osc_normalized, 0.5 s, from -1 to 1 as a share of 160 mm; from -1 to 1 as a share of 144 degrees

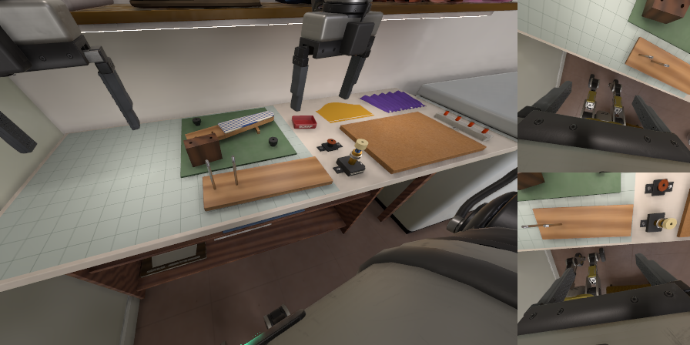R 362 -292 299, 0 0 -100, 0 -100 0, 110. L 393 90 315, 0 0 -100, 0 -100 0, 110. Base. Camera 112 -35 440, 62 -30 -72, -43 -90 0

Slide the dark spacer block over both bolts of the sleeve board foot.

[0.007, 0.005, 0.001, 0.000, 0.000, 0.000, -1.00, 0.001, 0.007, 0.002, 0.000, 0.000, 0.000, -1.00, 0.190, 0.023, 0.093]
